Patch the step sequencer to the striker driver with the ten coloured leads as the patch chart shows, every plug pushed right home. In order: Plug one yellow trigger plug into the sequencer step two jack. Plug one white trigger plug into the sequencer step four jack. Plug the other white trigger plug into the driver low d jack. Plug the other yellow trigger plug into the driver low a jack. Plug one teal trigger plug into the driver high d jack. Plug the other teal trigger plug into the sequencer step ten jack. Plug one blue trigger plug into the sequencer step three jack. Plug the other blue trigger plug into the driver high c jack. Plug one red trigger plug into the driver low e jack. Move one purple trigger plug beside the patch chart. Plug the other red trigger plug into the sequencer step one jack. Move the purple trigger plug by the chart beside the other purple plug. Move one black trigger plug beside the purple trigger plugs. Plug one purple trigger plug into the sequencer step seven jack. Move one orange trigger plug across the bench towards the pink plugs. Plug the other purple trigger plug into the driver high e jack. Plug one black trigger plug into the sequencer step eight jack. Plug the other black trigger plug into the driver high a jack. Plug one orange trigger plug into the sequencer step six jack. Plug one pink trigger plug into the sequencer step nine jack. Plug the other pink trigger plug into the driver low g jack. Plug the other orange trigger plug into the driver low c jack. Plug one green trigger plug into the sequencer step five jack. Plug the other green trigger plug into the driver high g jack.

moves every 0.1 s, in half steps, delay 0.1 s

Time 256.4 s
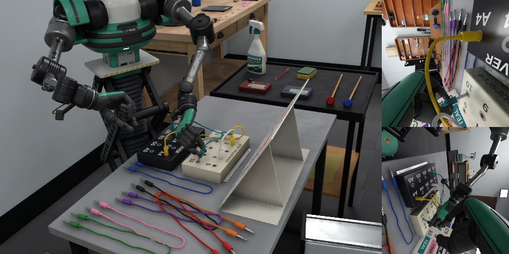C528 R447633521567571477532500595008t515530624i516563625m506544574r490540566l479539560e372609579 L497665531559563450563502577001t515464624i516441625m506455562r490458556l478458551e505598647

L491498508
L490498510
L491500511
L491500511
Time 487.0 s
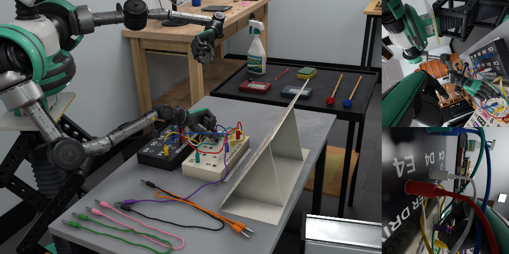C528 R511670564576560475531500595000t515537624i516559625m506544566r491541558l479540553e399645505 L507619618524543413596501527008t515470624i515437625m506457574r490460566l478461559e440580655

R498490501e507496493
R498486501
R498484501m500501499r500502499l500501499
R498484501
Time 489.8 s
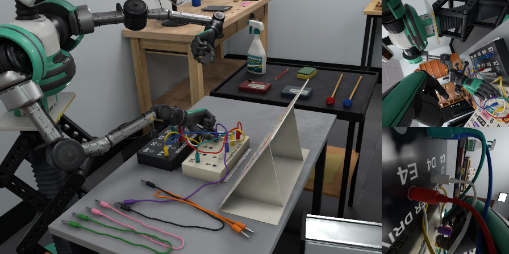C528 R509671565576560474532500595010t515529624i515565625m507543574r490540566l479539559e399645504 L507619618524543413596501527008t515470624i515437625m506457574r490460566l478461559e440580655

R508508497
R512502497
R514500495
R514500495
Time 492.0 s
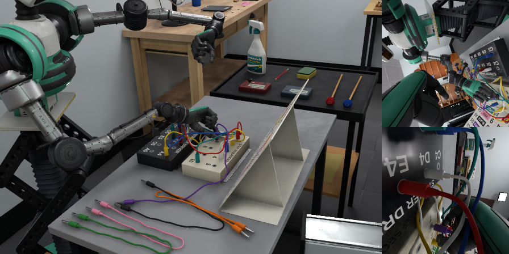C528 R511668564575560474532500595004t515533623i516561624m506544573r490540566l479539559e401644504 L507619618524543413596501527008t515470624i515437625m506457574r490460566l478461559e440580655

Rt501509497i501491497m500500497r500500497l500500497
R498502501t501510497i501490497l501500497
Rt501506498i501494498m500500497r500500497l501501497
Rt500504499i500496499m500500497r500500497l501501498
Rt500503499i500497499m500500497l500500498
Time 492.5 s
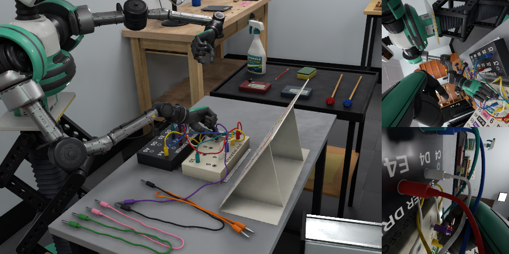C528 R511668564576560474532500595002t515535623i516559624m506544570r490540563l479539556e401644504 L507619618524543413596501527008t515470624i515437625m506457574r490460566l478461559e440580655

Rt500502500i500498500m500500497r500500497l500500498
Rt501501500i500499500m500500497r500501498l500501498
Rt502509497i502491497m500500499r500501499l500501500
Rt503522492i504479491
Rt505534484i507468483m500500499r499501499l500500499
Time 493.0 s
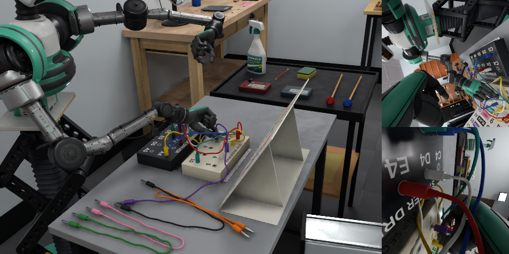C528 R511668564576560474532500595002t515535623i516559625m506544566r490541559l479541554e401644504 L507619618524543413596501527008t515470624i515437625m506457574r490460566l478461559e440580655

Ri506468482m500501498
Rt505533484i506467482r500501498l500501498
Rt505533483m500501498r500501498
Rm500500498l500501499
Rl500500499
hold
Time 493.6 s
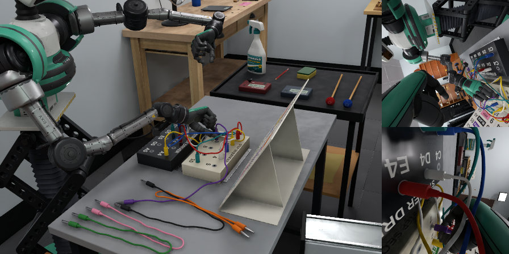C528 R511668564575560474532500595000t515537623i516558624m506545563r490542557l478542552e401644504 L507619618524543413596501527008t515470624i515437625m506457574r490460566l478461559e440580655

R500502500
R502504499
R502510499
R502518499
R502524499
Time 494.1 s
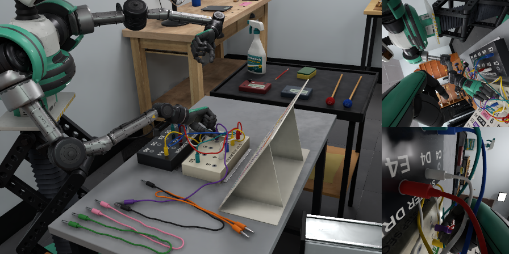C528 R511669564576560474532500595000t514537623i516558624m506545563r490542557l478542551e401644504 L506619618524543413596501527008t515470624i515437625m506457574r490460566l478461559e440580655

R502528499
R502526499
R502522499t507535482i507466481r500501499
hold
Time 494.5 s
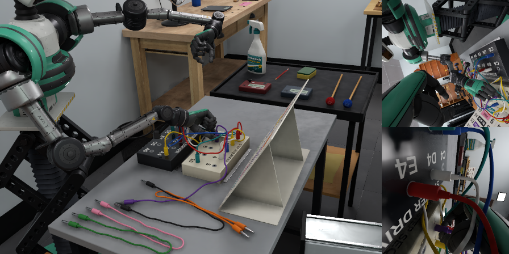C528 R511671565576560475532499595000t513537623i516558624m506545563r490543556l478542551e400644504 L506619618524543413596501527008t515470624i515437625m506457574r490460566l478461559e440580655

hold
R501516497
hold
R502518499
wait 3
R501520497
hold
R502522499
hold
R501522497
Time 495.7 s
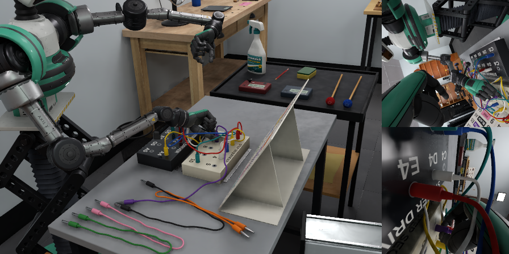C528 R511671565576559475532499595000t512536623i516558624m506545563r490543556l478542551e400644504 L506619618524543413596501527008t515470624i515437625m506457574r490460566l478461559e440580655

hold
hold
R500512500t507532485i506469484m500500501r500500501
R500502500t505518494i503482493m500498503r500500503l501498502
R500500500t503500500i500499499m500497507r500496506l500499504
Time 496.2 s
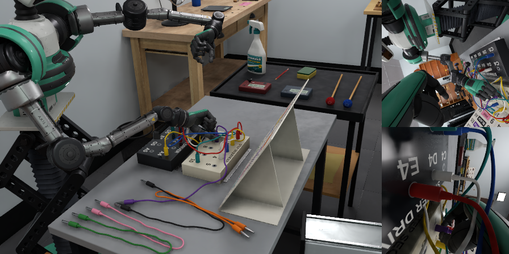C528 R511671565576560475532499595000t513536623i516558625m506545563r490543556l478542551e400645504 L506619618524543413596501527008t515470624i515437625m506457574r490460566l478461559e440580655

R498500501t502494501i499505501m500499510r500497508l501498505
R492494503t502494501i499506501
R486484505t502495501i499505501r500500504l500500502
R480462506t501498500i500502500l500500502
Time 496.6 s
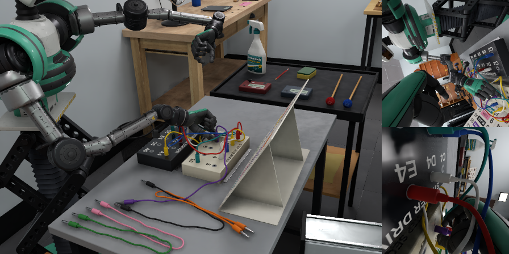C528 R509670565576560474532500595009t515530624i515564626m506543573r490540565l479539556e400645504 L507619618524543413596501527008t515470624i515437625m506457574r490460566l478461559e440580656

R474444508i500499500
R475424503501502502500t500501500i500499500r500500501l501499503
R478416489501504504500l500500502
R483424458503510512500
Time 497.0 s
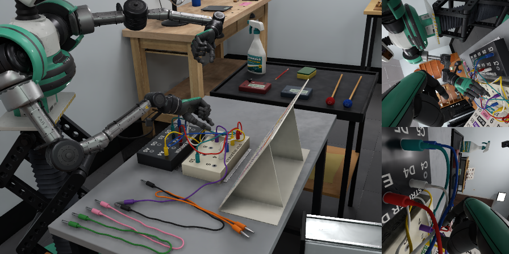C528 R504655565575561474533500594008t515530624i515564626m506543574r490540566l479539559e400644502 L507619618524543413596501527008t515470624i515437625m506457574r490460566l478461559e440580655

R483442429505516518500
R484460409507518522500l501500500e496494469
R483474400509520523500
R482490396509518523500
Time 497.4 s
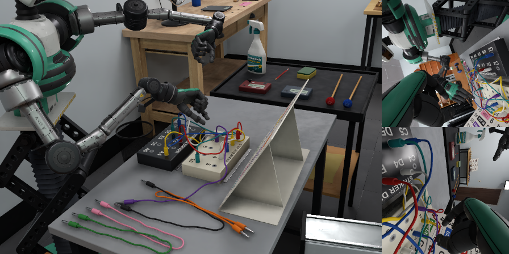C528 R501647551564571470542500591008t515530625i515564626m506543574r490540566l479539560e400643498 L507619618524543413596501527008t515470624i515437625m506457574r490460566l478461559e440580655

R478504394508518519500
R479512391509516516500
R478516394510516518500
R478516394510516518500e466494460
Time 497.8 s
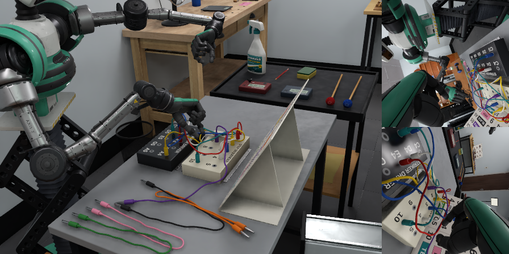C528 R496648529551580469553500585008t515530625i515564626m506543574r490540566l479539559e394642488 L507619618524543413596501527008t515470624i515437625m506457574r490460566l478461559e440580655

R479516395509516516500e466492465
R479514395509516516500e468490464
R480514393509516516500e470486463
R480516393510516515500e470486467
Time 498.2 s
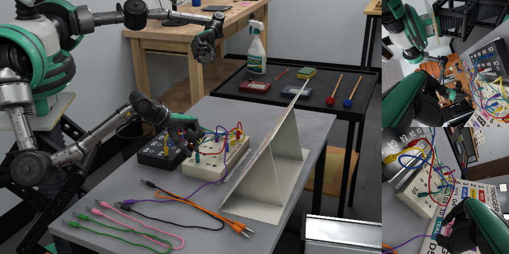C528 R490652508537588470562501579008t515530625i515564626m506543574r490540566l479539559e387640480 L507619618524543413596501527008t515470624i515437625m506457574r490460566l478461559e440580655

R484516395510516515500e475486471
R500520401510514515500e495486479
R520526406511514512500
R543532415510512510500
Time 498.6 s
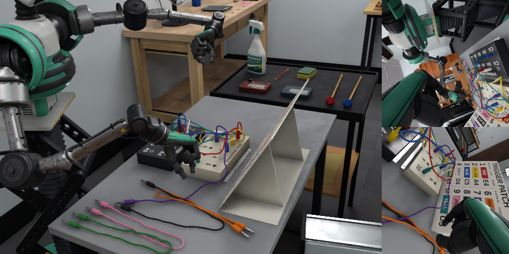C528 R489657484524594475571501571008t515530625i515564626m506543574r490540566l479539559e383637473 L507619618524543413596501527008t515470624i515437625m506457574r490460566l478461559e440580655

R558536419508512509500
R568538422508510509500
R574536428507510507500
R582532439503508505500
